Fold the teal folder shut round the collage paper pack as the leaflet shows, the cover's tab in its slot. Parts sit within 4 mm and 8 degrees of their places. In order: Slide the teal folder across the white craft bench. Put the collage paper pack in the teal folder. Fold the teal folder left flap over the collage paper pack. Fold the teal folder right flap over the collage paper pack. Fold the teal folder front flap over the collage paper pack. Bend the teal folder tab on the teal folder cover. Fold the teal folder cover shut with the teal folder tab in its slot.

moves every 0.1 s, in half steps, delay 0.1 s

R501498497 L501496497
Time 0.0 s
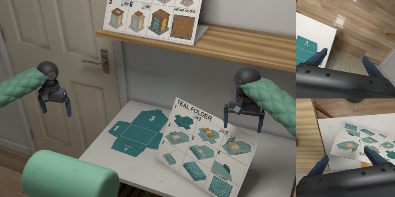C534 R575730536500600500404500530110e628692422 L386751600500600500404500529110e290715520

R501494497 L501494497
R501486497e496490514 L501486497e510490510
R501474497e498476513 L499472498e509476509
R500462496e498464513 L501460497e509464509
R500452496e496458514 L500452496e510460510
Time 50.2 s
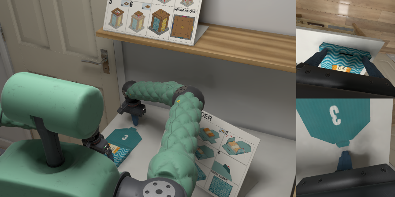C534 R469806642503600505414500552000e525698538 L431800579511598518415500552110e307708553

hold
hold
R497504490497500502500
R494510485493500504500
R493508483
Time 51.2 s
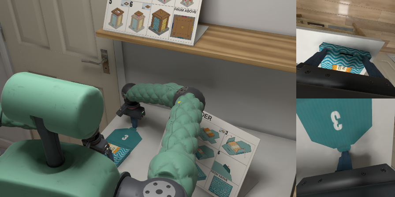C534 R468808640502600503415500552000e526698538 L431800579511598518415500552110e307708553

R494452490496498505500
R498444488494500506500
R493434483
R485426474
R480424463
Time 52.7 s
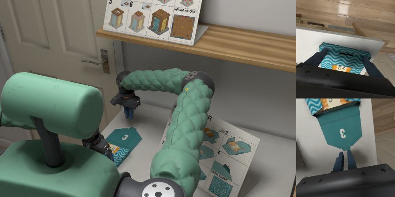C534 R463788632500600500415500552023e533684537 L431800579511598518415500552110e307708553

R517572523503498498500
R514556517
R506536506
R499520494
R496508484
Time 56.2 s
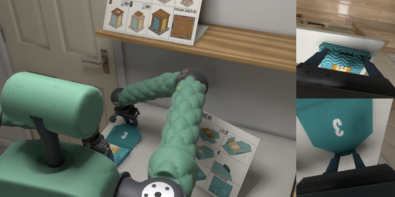C534 R465800636519593531414500552039e528682538 L431800579511598518414500552110e307708553

R501514493521500488500e489536501
R498500492512500493500e486520503
hold
hold
hold
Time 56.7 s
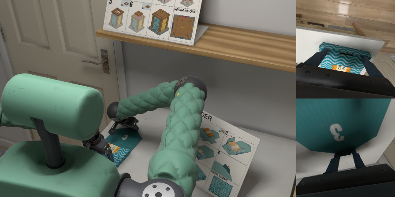C534 R466806636528584546414500552039e527688538 L431800579511598518415500552110e307708553

hold
R499498494498500501510
R501498497497500502508
R502498499490500506500
R503496501483500510500
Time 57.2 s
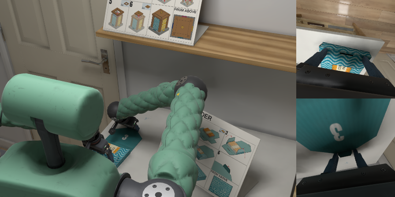C534 R466806636527585545414500552049e527688538 L431800579511598518415500552110e307708553

R510498510477500515500
R516498521471500518460
R516500521468500520460
R514498517471500518490
R510498510478500514490
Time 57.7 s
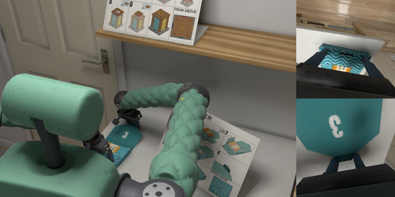C534 R467806640515596524414500551039e530695537 L431800579511598519414500552110e307708553

R505496502485500511490
hold
hold
hold
R502496499501500502500
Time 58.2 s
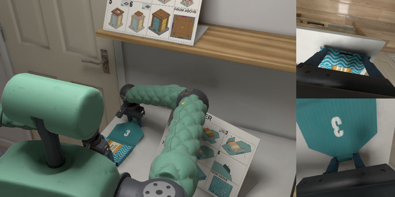C534 R469807641507599511414500551039e529700537 L431801579511598519415500552110e307709553

hold
hold
R499496494 L501504497
R497496490 L502502499
R494498485 L503500501
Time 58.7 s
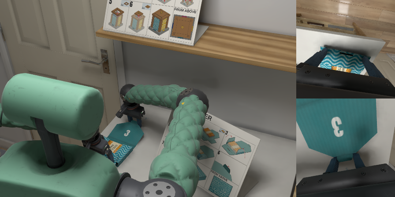C534 R469807641507599511414500552039e529700537 L431801579511598518415500552110e307709553

R490498483 L504500503
R490496483 L502500503
R490498483 L502504503
R493500488
L500510500
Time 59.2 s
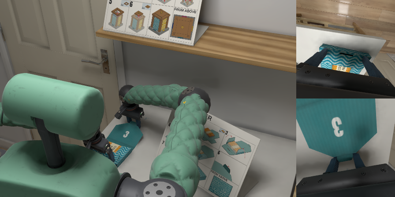C534 R468806639507599511414500552039e530699537 L432800580511598518415500552110e307708554

hold
hold
R495498496
R497498499501500502516
hold
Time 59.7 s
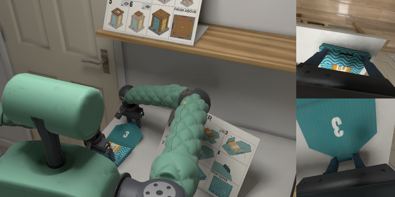C534 R468806639507599511414500552039e530699537 L432800580511598518415500552110e307708554

hold
hold
R504492500502500499500
R515472515507500496500
R523454529512500493500
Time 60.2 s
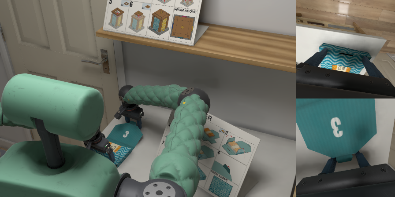C534 R467806639507599512414500552055e530699537 L432800581511598518415500552110e307708554

R516466521
hold
R501496497
R501496497502500499460
R501496497502500499460
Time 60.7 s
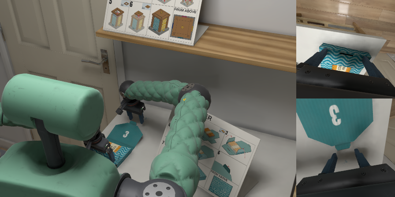C534 R470800643510598517414500552055e530695537 L432800581511598518415500552110e308708554

R501496497500500500460
R501496497500500500464
hold
hold
hold
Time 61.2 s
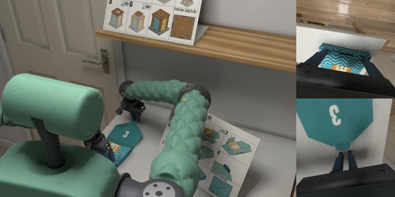C534 R470800643511598517414500552007e530695537 L432800581511598518415500552110e308708554

hold
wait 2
R494488485
R487482473
R487486477
R492500486
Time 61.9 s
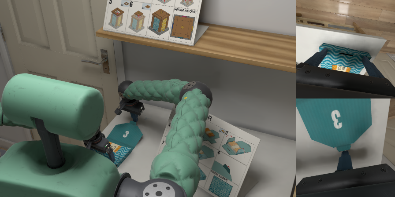C534 R469798641511598518414500552000e532693537 L432800581511598518415500552110e308708554

R495514491
R499522494
R500522496497500502500
R500518496491500505500
R497512490485500511500
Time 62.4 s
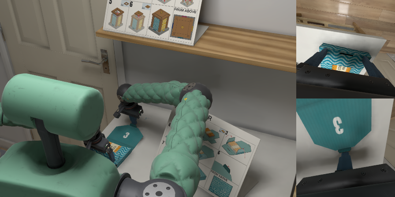C534 R468802639510598516414500552000e531695537 L432800581511598518415500552110e308708554

R495506487480500513500
R499504489485500511500
hold
R501496497
hold
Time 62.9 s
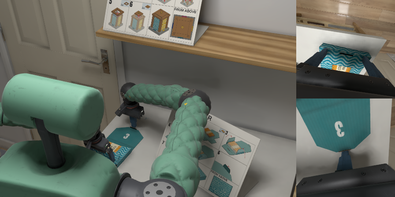C534 R467805638502600504414500552000e531701536 L432800581511598518415500552110e307708554

hold
R496502489493500504500
R492506482488500507500
R492510482
R496510489500500500500
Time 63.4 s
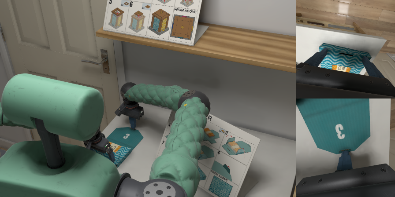C534 R466806636500600500414500552000e530703536 L432800581511598518415500552110e308708554

R499506494
R501500497
R502478499
R505454504e487486505
R509436509495500503500e483484507
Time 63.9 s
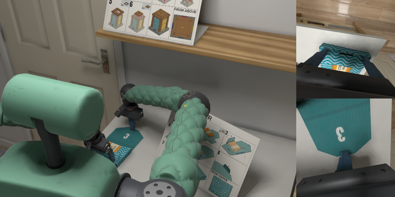C534 R465806635500600500414500551000e530703536 L432800581511598518415500552110e308708554

R509440509490500506500e476498506
R511464516484500511500
R513492520477500515500
R511532512474500515500
R506558503476500514500
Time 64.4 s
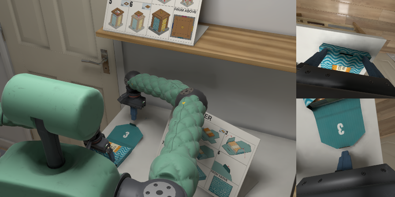C534 R468795640492599487414500551000e526702537 L432800581511598518415500552110e307708554

R503552494484500511500
hold
R503498494500500500500
R502496495
hold
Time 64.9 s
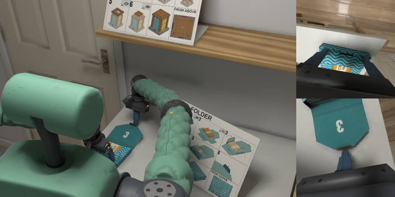C534 R468804640485596475414500552000e514713538 L432800581511598518414500552110e308708554

hold
hold
hold
R500496496
hold
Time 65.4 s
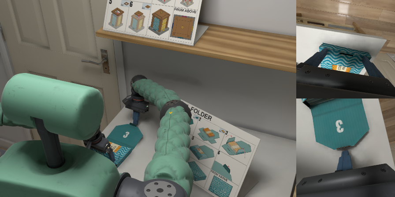C534 R468804640485596475414500552000e514713538 L432800581511598518414500552110e308708554

hold
R501498493
R495504482498500501500
R487506473495500503500
R487484473484500509500
R489456476475500516500
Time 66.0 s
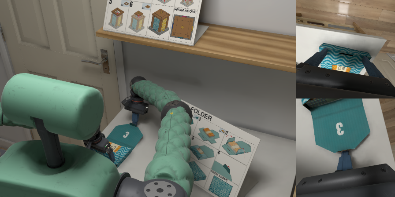C534 R466806638484595473414500551000e515714537 L432800581511598518414500552110e308708554

R487442468470500519500
R484440459468500520500
R477460446468500520500
R471486436471500518500
R470504439481500511500
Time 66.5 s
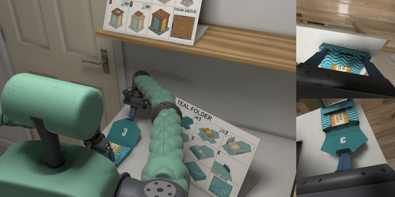C534 R462794631469580449414500552000e505716538 L432800581511598518414500552110e308708554

R475508447490500506500
R472516445493500504500
R464528440
R475516455
R476502456
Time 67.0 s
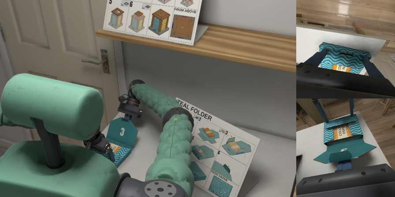C534 R454797617464572440414500552000e517721535 L432800580511598518415500552110e308708554

R475488455
R473478451505500497500e532490496
R469476444510500494500e543480494
R467478441516500491500e544484492
R469482444521500488500e538490490 L500510500
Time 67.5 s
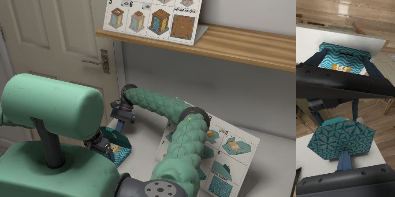C534 R446794605466575444414501552000e532718533 L432800580511598518415500552110e308708554

R474492453516500491500e521498493
R478510460e501510497 L499510498
R483516470
R490512483
R498508492
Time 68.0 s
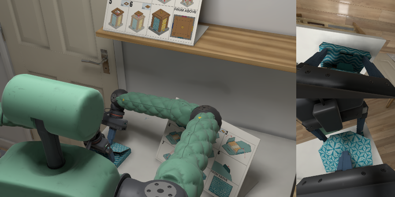C534 R439795593471583452414500552000e540716531 L432800580511598518415500552110e307709554

R503506496
hold
hold
R502498499
hold
hold
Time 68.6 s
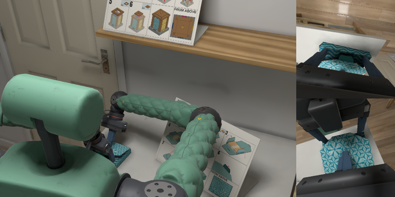C534 R439796593471583452414500552000e540717531 L432800580511598518415500552110e307709554

R502500499 L497510495
R503500501 L496510493
L496510493
hold
hold
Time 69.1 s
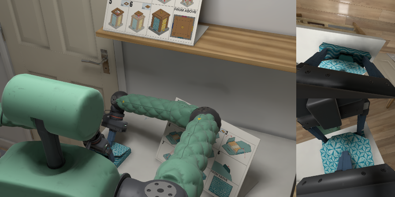C534 R439797593471583452414500552000e540717531 L432800580511598518415500552110e307709554

hold
hold
hold
L497510495
R501500497
R502502499
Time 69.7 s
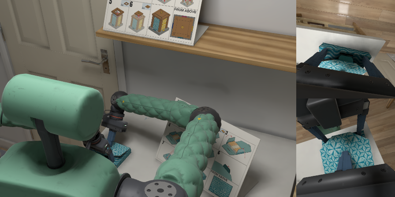C534 R439796593471583452414500552000e540717531 L432800580511598518415500552110e307709553

R502502499
R501504497 L499510498
R501504497 L500510500
L501510502
hold
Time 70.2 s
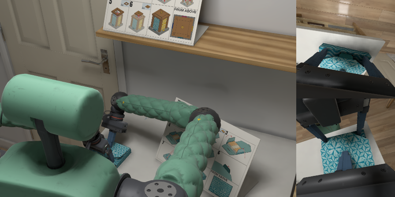C534 R439798593471583452414500552000e539718531 L432800579511598518415500552110e307709553

R501500497
hold
hold
L499510498
R501500497
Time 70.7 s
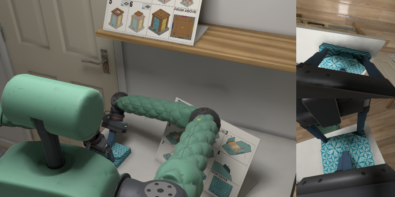C534 R439798593471583452414500552000e539718531 L432800580511598518415500552110e307709554

R501502497
R501506497 L500510500
R501508497
R501510497
hold
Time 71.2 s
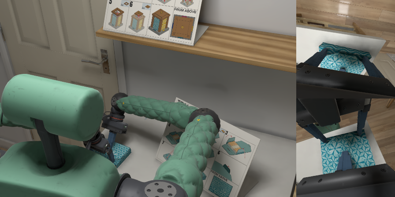C534 R439799593471583452414500552000e539719530 L432800580511598518415500552110e307709554

hold
R501498497
R501490497 L499508498
R501484497 L499500498
R501480497 L499492498
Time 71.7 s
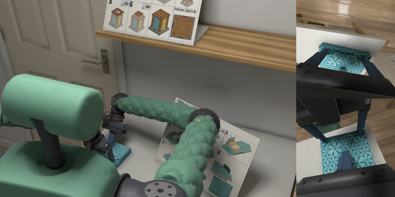C534 R439799593471583451414500552000e539719530 L432800580511598518415500552110e307709554

L498490497
R503492496
R503494496
hold
hold
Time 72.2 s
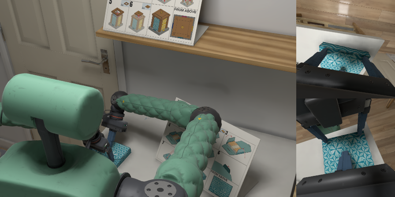C534 R439796593471583452414500552000e540717530 L432799580511598518414500552110e307708553

hold
R503470498502500499500 L498470492
R508440498503500498540 L488442486e485476494
R526428490512500493500 L465428487e465462483
R545430482521500488540 L445426492
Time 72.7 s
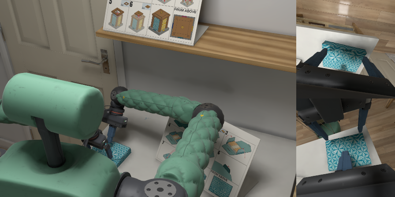C534 R441789593472584454414500552006e542713531 L429792579511598518414500552110e304705552

R557432480528500484540 L432428497
R557440480527500483540 L432436497
R552448482523500485540 L439446502
R542460486518500488533e528452489 L454458503
R525478491510500494500 L477478499
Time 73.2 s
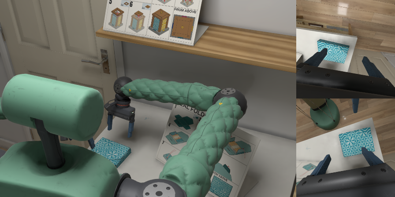C534 R455773589485596476414500552106e560695526 L412775578511598518414500552110e287696540

R510490497 L495492498
hold
hold
hold
hold
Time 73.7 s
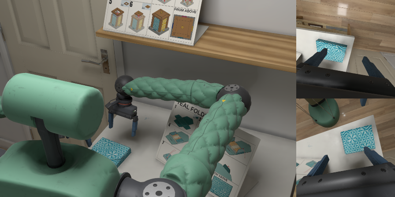C534 R457771589486597478414500552110e563690524 L410773579511598518414500552110e285694538

hold
hold
hold
hold
hold
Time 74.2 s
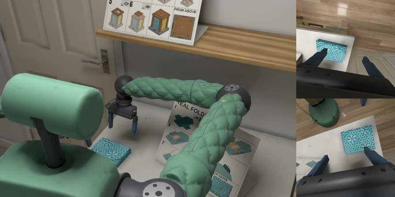C534 R457771588486597478414500552110e562690524 L410773578511598518414500552110e285694538

hold
hold
hold
hold
hold
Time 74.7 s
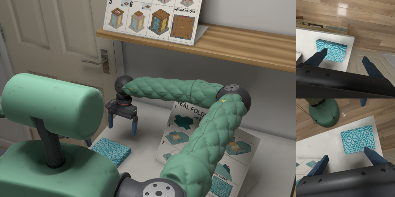C534 R457771588486597478414500552110e562690524 L410773578511598518414500552110e285694538

done
